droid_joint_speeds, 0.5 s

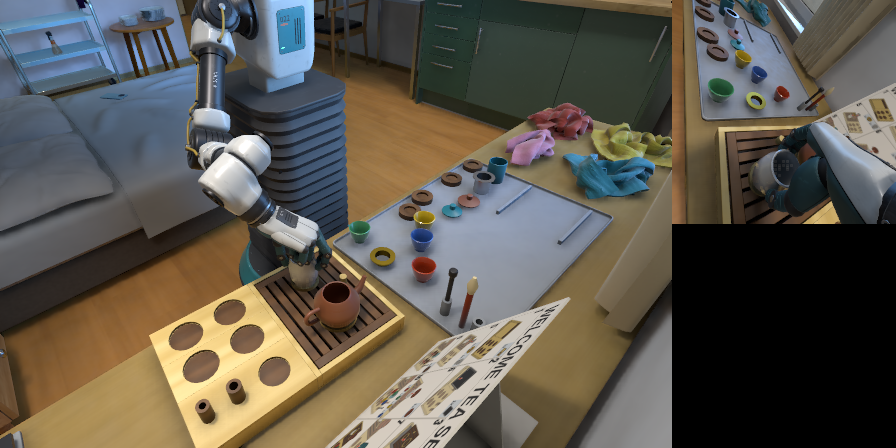R joints 37 28 86 54 -90 -42, 568 -335 98, 0 0 -100, 69 72 1, 50, tips 15 13 124, 24 78 126, 7 78 125, -10 42 56, -22 42 51. Torso joints 261. Base. Camera 1041 -604 631, -62 47 -63, 63 78 -4

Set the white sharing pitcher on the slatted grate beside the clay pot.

[0.00, 0.00, 0.00, 0.00, 0.00, 0.00, 0.37, -0.002, -0.040, 0.003, 0.001, 0.027, 0.001, 0.000, 0.027, 0.003, 0.000, 0.000, 0.000, 0.000, 0.000, 0.000, 0.000, 0.000, 0.000, 0.000]
